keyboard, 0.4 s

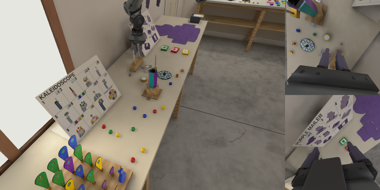R 80 407 1535, -11 98 15, 84 1 55, 94. L -33 556 1034, 0 100 0, -98 0 22, 24. Base. Camera 778, 0 67 74, 100 1 0

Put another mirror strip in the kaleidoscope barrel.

L> a26 f9 w81 e7
